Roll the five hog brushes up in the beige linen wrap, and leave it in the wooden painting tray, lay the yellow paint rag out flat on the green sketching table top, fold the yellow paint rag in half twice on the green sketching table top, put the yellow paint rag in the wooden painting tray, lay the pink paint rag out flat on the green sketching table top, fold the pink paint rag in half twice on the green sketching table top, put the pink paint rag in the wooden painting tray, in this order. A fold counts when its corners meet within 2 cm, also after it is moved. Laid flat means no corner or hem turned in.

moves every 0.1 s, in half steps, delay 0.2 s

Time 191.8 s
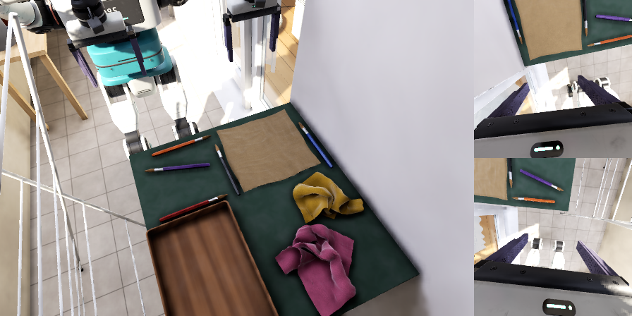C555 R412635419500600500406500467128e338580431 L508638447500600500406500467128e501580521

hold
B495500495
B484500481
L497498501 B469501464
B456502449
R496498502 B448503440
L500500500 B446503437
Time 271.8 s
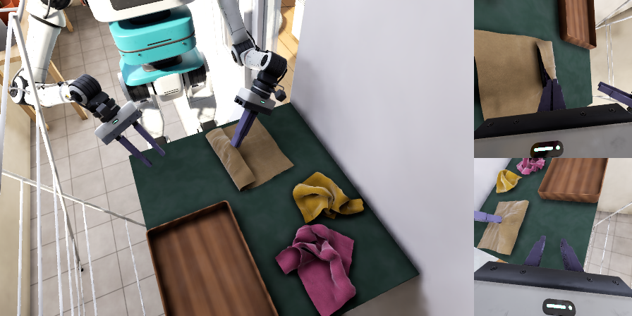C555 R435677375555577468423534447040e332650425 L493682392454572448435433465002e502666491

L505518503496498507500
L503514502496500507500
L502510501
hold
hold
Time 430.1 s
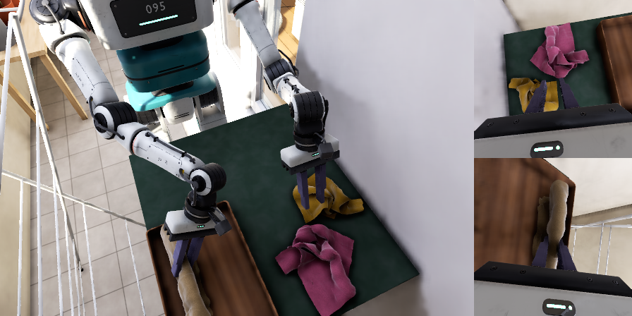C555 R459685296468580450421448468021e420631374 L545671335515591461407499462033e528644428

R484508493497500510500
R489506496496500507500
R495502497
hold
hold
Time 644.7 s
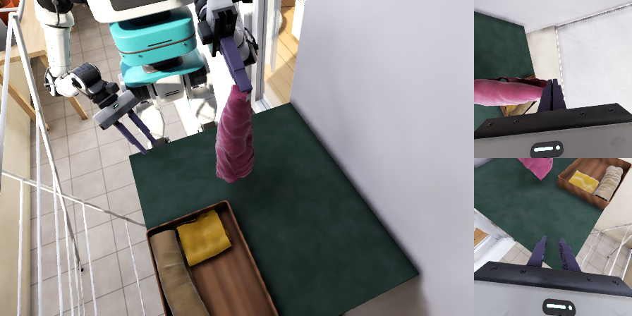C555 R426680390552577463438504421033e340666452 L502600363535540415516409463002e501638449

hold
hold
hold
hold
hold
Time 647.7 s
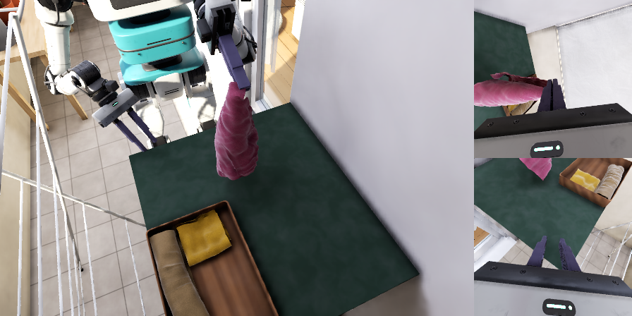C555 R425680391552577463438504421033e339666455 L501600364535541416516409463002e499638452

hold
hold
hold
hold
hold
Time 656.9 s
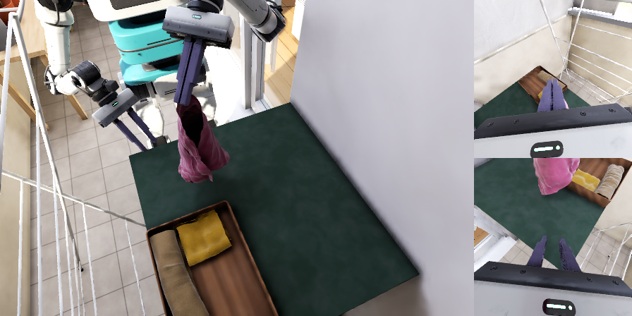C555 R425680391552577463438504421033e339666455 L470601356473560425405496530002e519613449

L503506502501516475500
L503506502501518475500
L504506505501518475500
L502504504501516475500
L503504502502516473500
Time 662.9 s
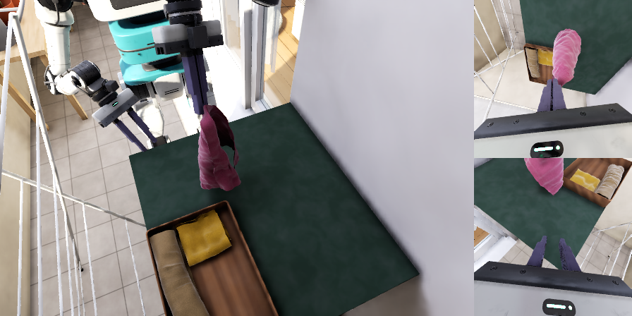C555 R425680391552577463438504421033e339666455 L478613361509586451578525558002e517586446

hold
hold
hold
R508494486495504501500 L500500504
R519488472489506503500 L499500509
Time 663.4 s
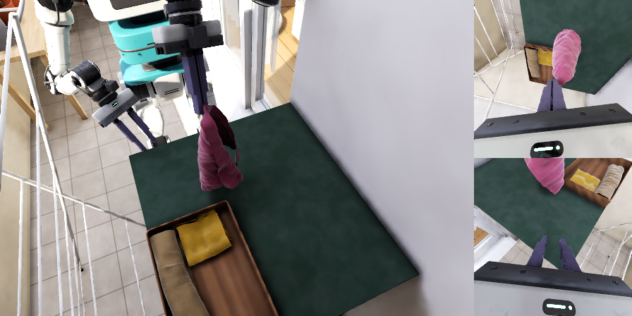C555 R425680391552577463438504421033e339666455 L478613361509586451578525558002e517586446

R527486462486506503500 L501500510
R529486459485508505497 L501500510
R530482457484508504500 L500500512
R531480456485508502500 L499500513
R532482454486508503500 L499500513
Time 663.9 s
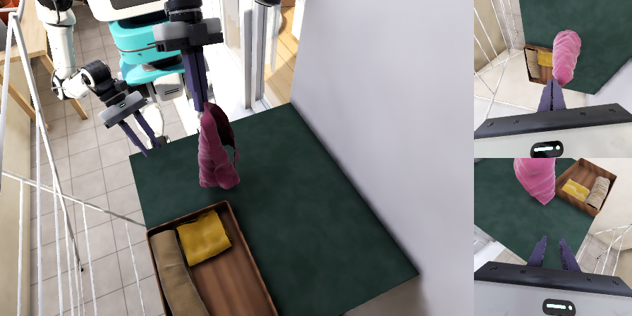C555 R431677382547574452434494425033e346667450 L478613364509586450578525558002e518587447

R532482454486506503500 L498500515
R530482457485506502500 L500500516
R528484461485506502500 L501500514
R530486465490496497500 L501500514
R533486468495484492500 L499500513
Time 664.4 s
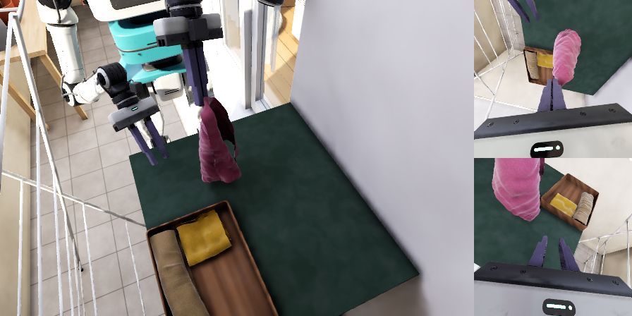C555 R440672370541568439430482431030e357668443 L478613368509586450578525558002e520587448

R532486470499480490500 L499500513e509492508
R531486472497480489500 L499500513e509492508
R531486472497480489500 L500500512e505500503
R532488473497478489500 L501500510
R530488473497478489500 L501500510
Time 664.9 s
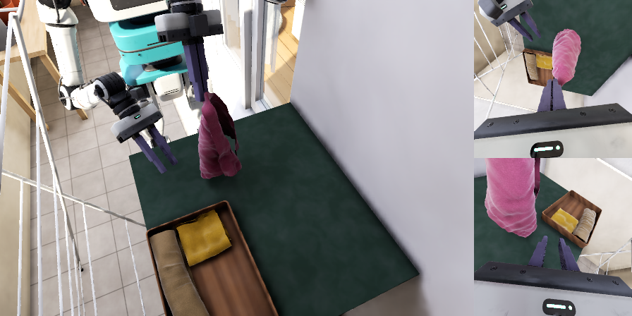C555 R449668362554562444439483423030e358666436 L478613371509586451578525558002e522587449

R529488478497480489500 L500500507
R528488480497480489500 L500500504
R527490481497480489500
R527492486497480489500
R528492489499478490500
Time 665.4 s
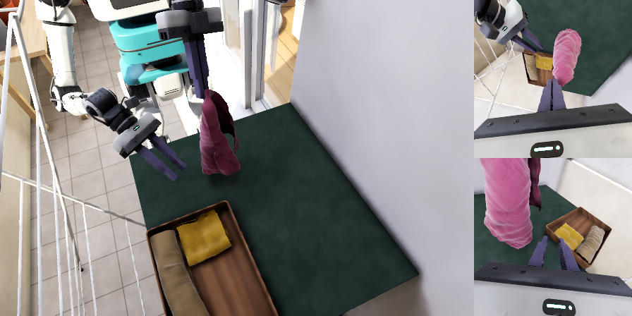C555 R457665355570555455454487412030e357661428 L478613373509586451578525558002e524587450

R526494492500478493500
R526494495501480494500
R528496500504480493500
R530496501504478493500
R530498501504478493500
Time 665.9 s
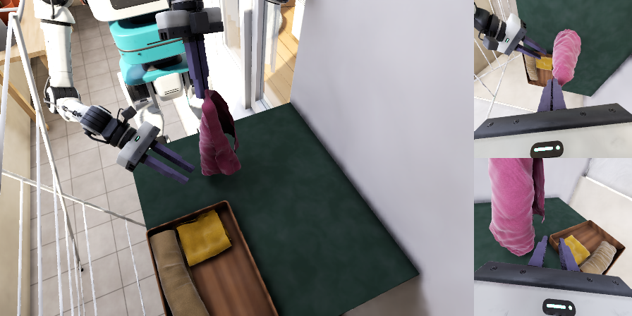C555 R464663352582549470471490405030e357657421 L478613373509586451578525558002e524587450

R530498501505480496500
R528496503505480496500
R528496503503480495500
R526498504504480493500
R525498505504478493500
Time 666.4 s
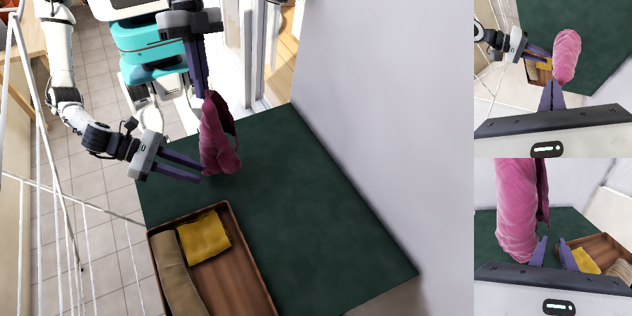C555 R473662353589545490491495401030e364652415 L478613373509586451578525558002e524587450

R523496504503478495500
R523496504503480495500
R519498504505480496500
R514498504505482496500
R508498502502488497500
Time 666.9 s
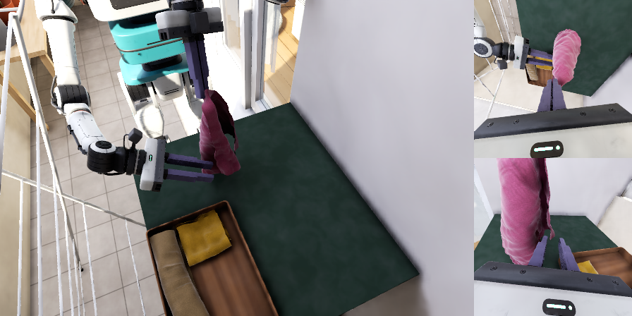C555 R479662354591540510511499401030e374646409 L478613373509586451578525558002e524587450

hold
hold
hold
L500500500
hold
hold
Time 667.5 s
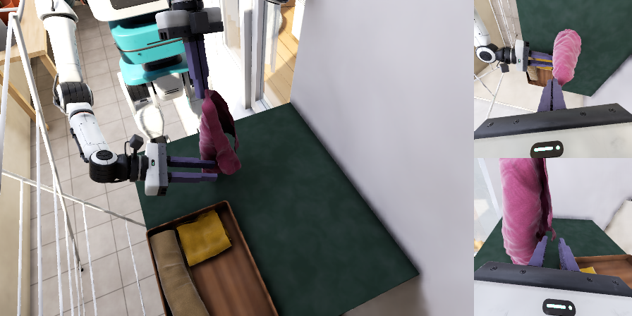C555 R481661355591537517518500402030e379641406 L478613373509586451578525558002e524587450

hold
R508504502
R516506505
R522508506
R523510504
R527510505
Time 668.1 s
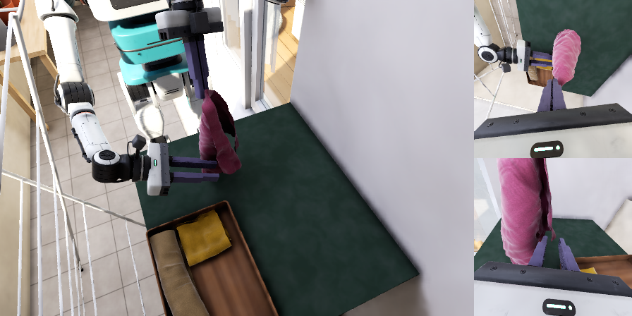C555 R482662355591537517518500402030e380641407 L478613373509587451578525558002e524587450

R527510505
R526510506
R525512505
R523510504
R520508505
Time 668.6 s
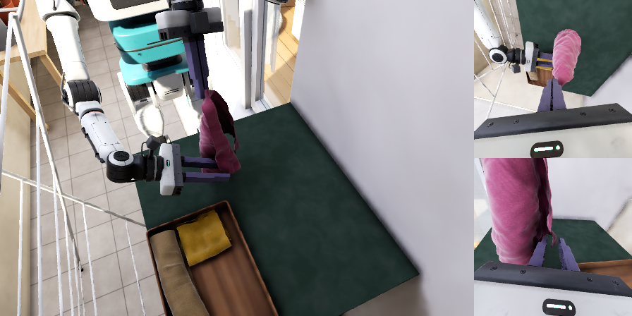C555 R489665357591537517518500402030e385640407 L478613373509586451578525558002e524587450

R514506504
R509504501
hold
hold
R500500500500500500489
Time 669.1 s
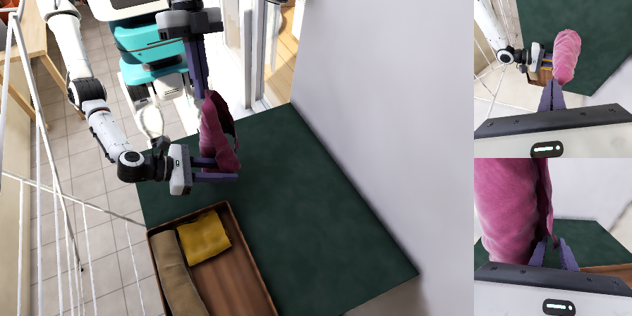C555 R494667358591538517518500402030e389639408 L478613373509586451578525558002e524587450

hold
R499500502
hold
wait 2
R500500500500500500491
hold
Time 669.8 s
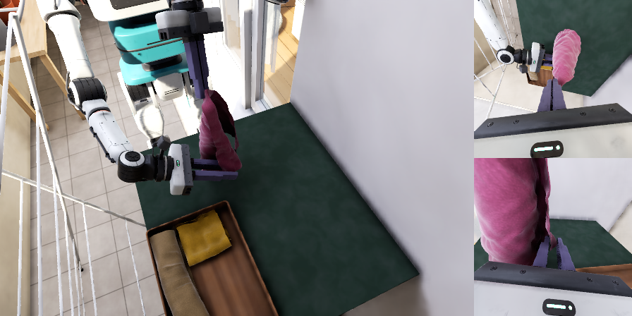C555 R494667358591537517518500402019e389639408 L478613373509587451578525558002e524587450

R499500502500500500495
R499500502500500500495
hold
hold
hold
